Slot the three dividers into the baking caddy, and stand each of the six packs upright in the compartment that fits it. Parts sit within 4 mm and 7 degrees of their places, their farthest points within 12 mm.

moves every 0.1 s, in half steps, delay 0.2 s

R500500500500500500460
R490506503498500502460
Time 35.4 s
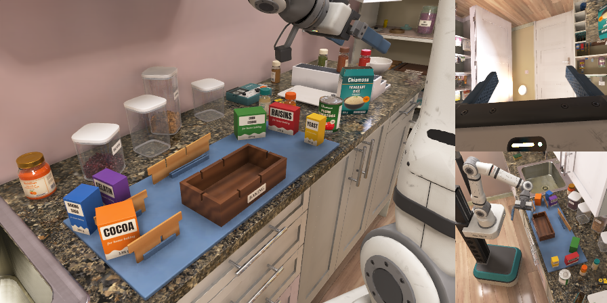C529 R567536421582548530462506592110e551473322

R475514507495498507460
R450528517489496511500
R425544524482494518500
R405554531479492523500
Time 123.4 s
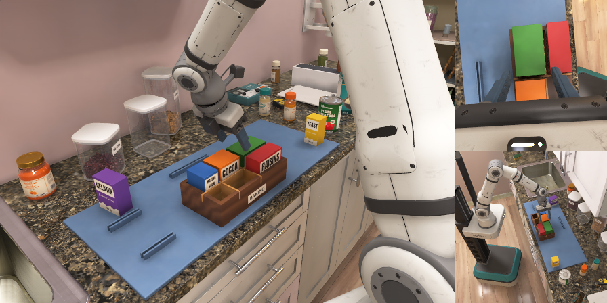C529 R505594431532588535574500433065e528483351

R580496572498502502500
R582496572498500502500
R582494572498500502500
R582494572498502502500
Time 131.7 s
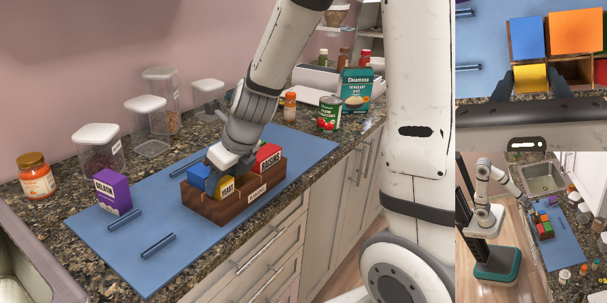C529 R494605400471592525567500575055e540476337

R494442499
R482434500500498500503
R448444507500496502500
R415460511503494506500
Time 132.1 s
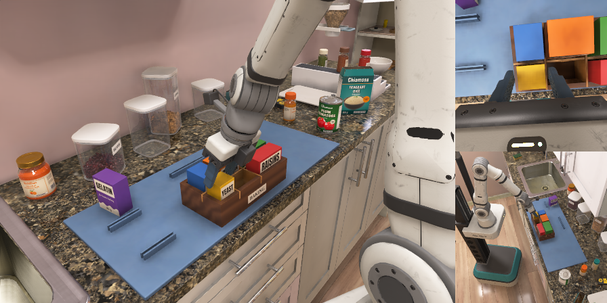C529 R494598400471592525567500575055e543475331

R391480514503494506500
R385490515505492505500
R383498514505492507500
R381500514505492507500
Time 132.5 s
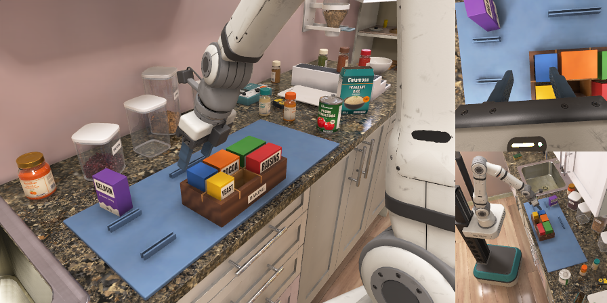C529 R478590402468591526564501577058e541475331

R383502514505492507500
R383504516505492507500
R387514515505492507500
R397524514505494507500
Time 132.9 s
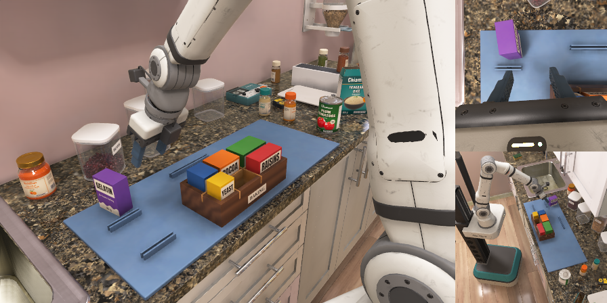C529 R454590405463589527559500580058e528479338

R431532509503496506500
R464530503
R490518501502498502500
R498508500
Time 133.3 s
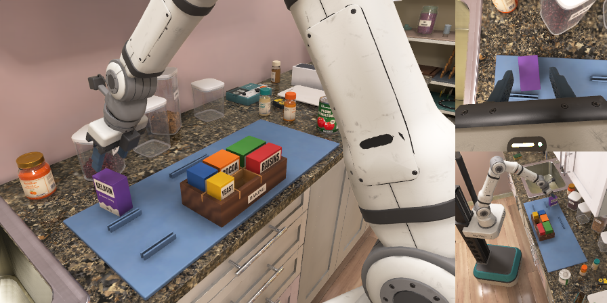C529 R433594407458587528556500583058e515486345

hold
hold
R500516500
R500532500
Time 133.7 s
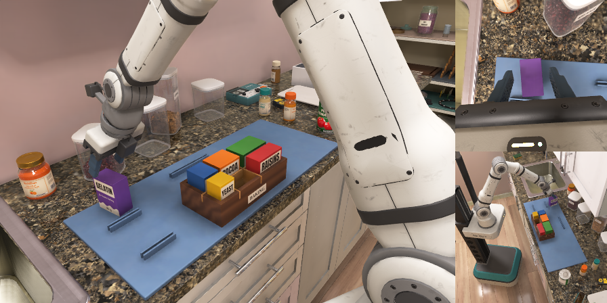C529 R432597407457586528555500583058e513487346

R500542500
R500536500500500500479
R502522500
R500510500
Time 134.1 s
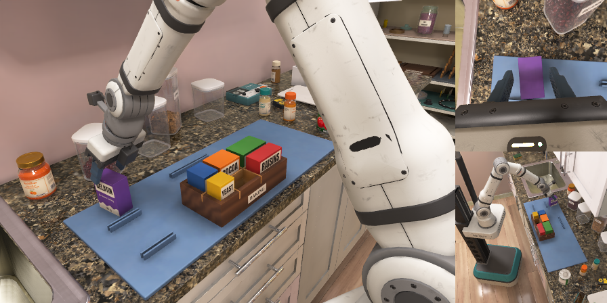C529 R432602408457586528555500583058e511489348

hold
hold
hold
hold
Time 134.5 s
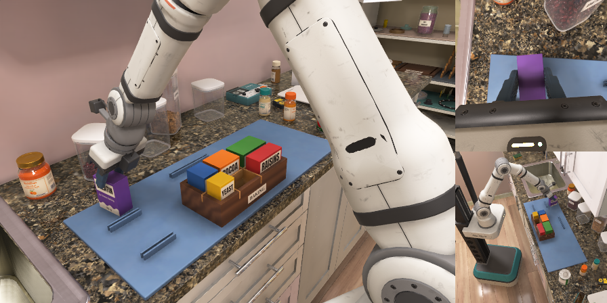C529 R432605408457586528555500583039e510490349

R502484500
R506464499498504500500
R526438501494518499500
R553426503487532494500
R577428506485548492500
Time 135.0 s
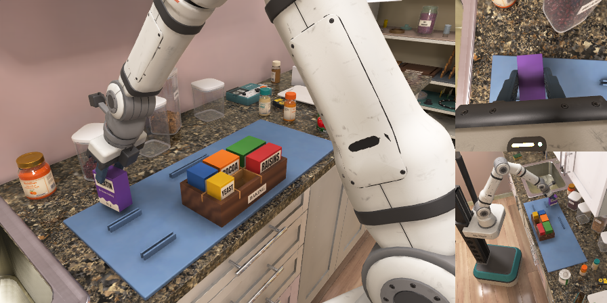C529 R433601407458586528557501582039e511489348

R592438506485558490500
R598450505487564490500
R598458507489566489500
R600462509493566491500
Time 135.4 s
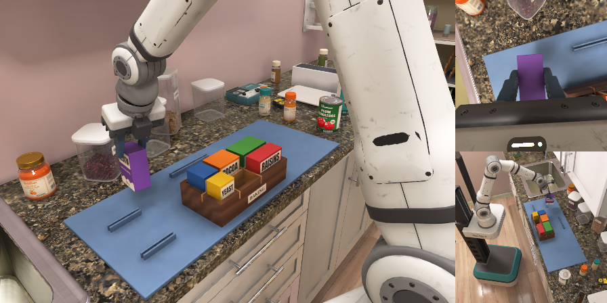C529 R449586408474592531582504557039e522482341

R600462507497566492500
R600460505501566492500
R600460505503568492500
R598462507507568493500
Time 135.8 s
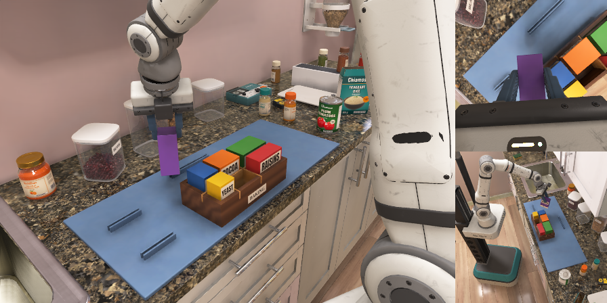C529 R470578410496594534599500512039e531478335

R598464507511566492500
R600472505513564494500
R598486505517562494500
R583516505517554494500
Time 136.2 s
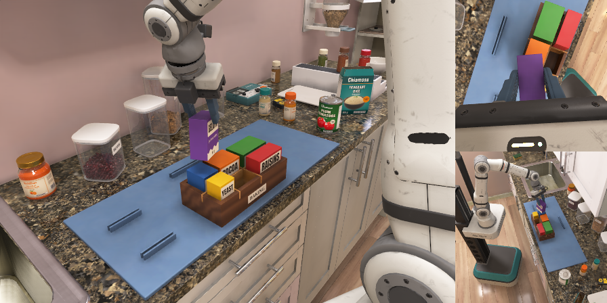C529 R490570412518591537594496465039e538476330

R563542504516542496500
R536552501508524497500
R516542500504510497500
R502524500
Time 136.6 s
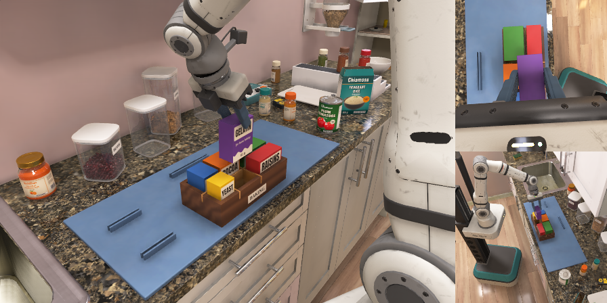C529 R506575413534586538576500435039e539475330

hold
hold
hold
hold
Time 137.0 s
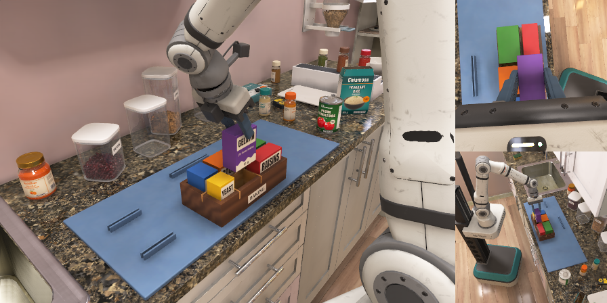C529 R507579413535585538574499433039e537476333

R502516500498500500500
R502532500498498500500
R502546500
R500550498
R500546498
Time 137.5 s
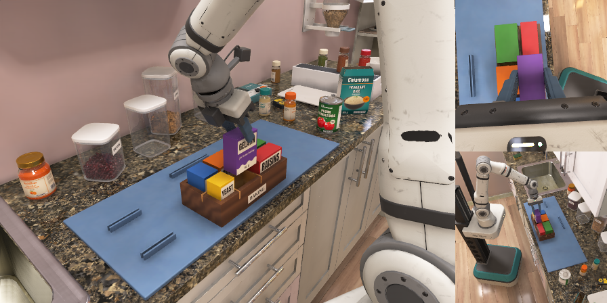C529 R507582413535586538575499434039e536477334

R500540498
R502540498
R502546498
R502540500
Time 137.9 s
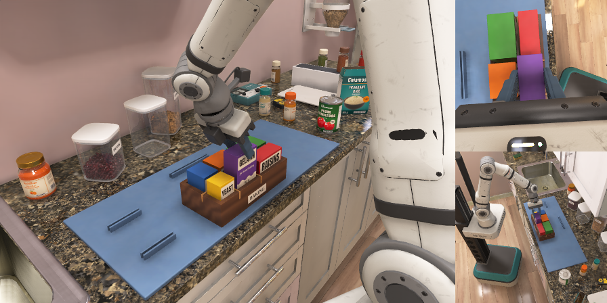C529 R507592412535586538575499434039e532478339

R500530500
R500524498
R500520498
R500512500
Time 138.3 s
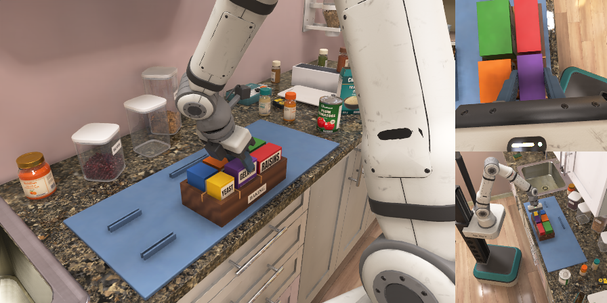C529 R507600412535586538575499434039e528481343

hold
hold
R502504500498500500504
hold
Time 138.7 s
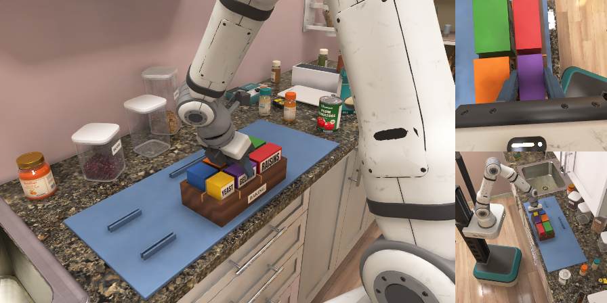C529 R507603412535586538575499434039e527481344

hold
hold
hold
hold
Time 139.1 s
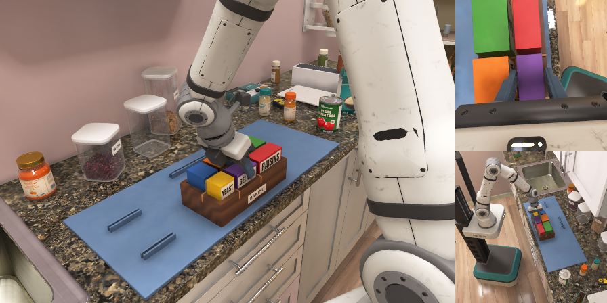C529 R507603412535586538575499434043e527482345

R500482500
R500462500
R501436496
R505418491500500500540
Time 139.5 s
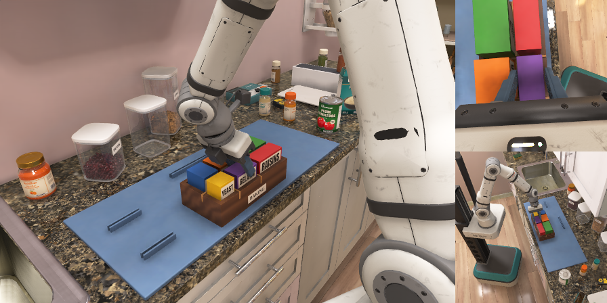C529 R507601412534586537575499434043e527481344

R515414474500500500540
R524424452500500500540
R533440433500500498540
R540454424500500498540
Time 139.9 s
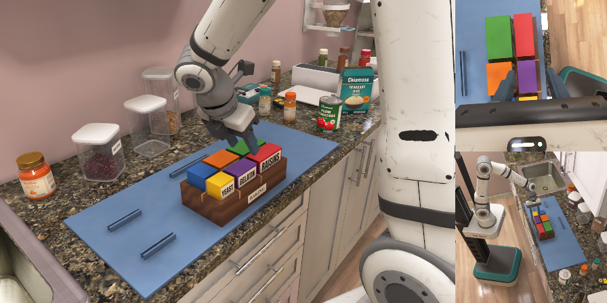C529 R509585408534586537575499434053e536477334

R542462422500500500540
R542466424500502500534
R532474439
R521482459
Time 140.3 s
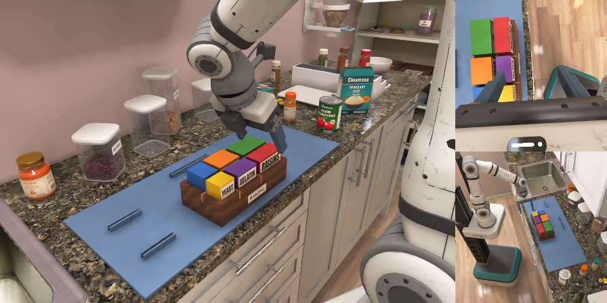C529 R517575393534586538575499434089e550473318

R510492481
hold
hold
hold
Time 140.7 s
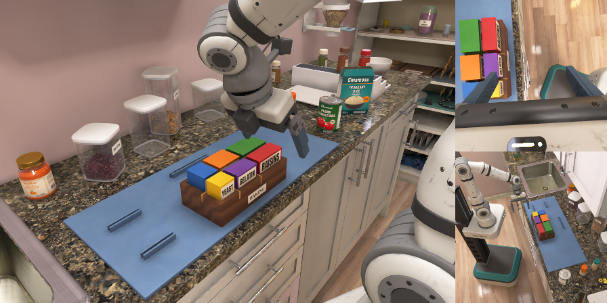C529 R521572385535586538575499434110e559473309

hold
hold
hold
hold
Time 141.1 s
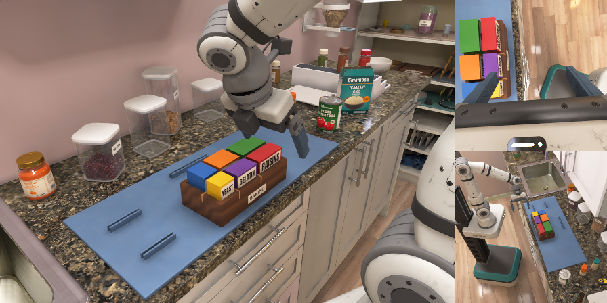C529 R521572385535586537575499434110e559473309

hold
hold
hold
hold
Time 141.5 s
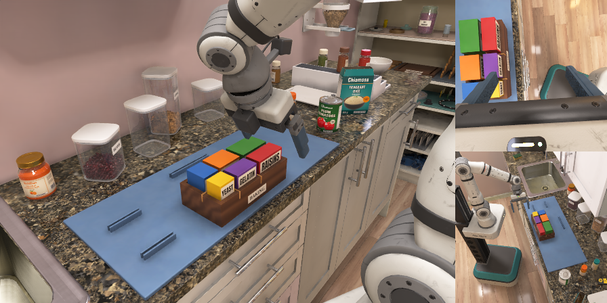C529 R521572385535586537575499434110e559473309

hold
hold
hold
hold
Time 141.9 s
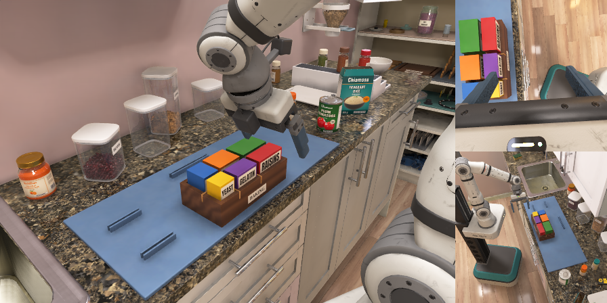C529 R521572385535586537575499434110e559473309

done
